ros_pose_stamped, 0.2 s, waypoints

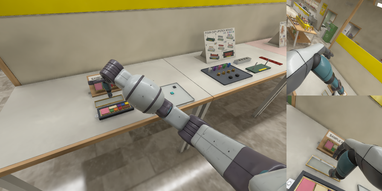R 850 -70 86, 12 2 -99, 99 0 12, 48, tips 21 25 153, 29 93 155, 6 94 154. L 621 100 580, 76 -48 -44, -53 -85 0, 119, tips 21 14 152, 30 -130 154, 6 -130 154. Head -23 40. Camera 210 -32 565, 70 -30 -65, -39 -92 0
right_pose: {position: {x: 0.8497, y: -0.0701, z: 0.0861}, orientation: {x: 0.706, y: 0.705, z: 0.049, w: 0.037}}
right_gripper: {position: 0.0481}
right_thumb: {thumb_x: 0.0215, thumb_y: 0.0246, thumb_z: 0.1530}
right_index: {index_x: 0.0293, index_y: 0.0926, index_z: 0.1548}
right_middle: {middle_x: 0.0063, middle_y: 0.0938, middle_z: 0.1543}
left_pose: {position: {x: 0.6211, y: 0.1001, z: 0.5803}, orientation: {x: 0.815, y: -0.232, z: 0.510, w: 0.147}}
left_gripper: {position: 0.1190}
left_thumb: {thumb_x: 0.0214, thumb_y: 0.0135, thumb_z: 0.1519}
left_index: {index_x: 0.0299, index_y: -0.1296, index_z: 0.1536}
left_middle: {middle_x: 0.0058, middle_y: -0.1301, middle_z: 0.1545}
head: {pan: -0.397, tilt: 0.701}

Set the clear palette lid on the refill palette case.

right_pose: {position: {x: 0.8582, y: -0.0623, z: 0.0611}, orientation: {x: 0.707, y: 0.707, z: 0.009, w: 0.008}}
right_gripper: {position: 0.0312}
right_thumb: {thumb_x: 0.0214, thumb_y: 0.0326, thumb_z: 0.1530}
right_index: {index_x: 0.0293, index_y: 0.0816, index_z: 0.1548}
right_middle: {middle_x: 0.0053, middle_y: 0.0828, middle_z: 0.1543}
left_pose: {position: {x: 0.6211, y: 0.1008, z: 0.5801}, orientation: {x: 0.812, y: -0.239, z: 0.511, w: 0.151}}
left_thumb: {thumb_x: 0.0213, thumb_y: 0.0135, thumb_z: 0.1519}
left_index: {index_x: 0.0299, index_y: -0.1295, index_z: 0.1536}
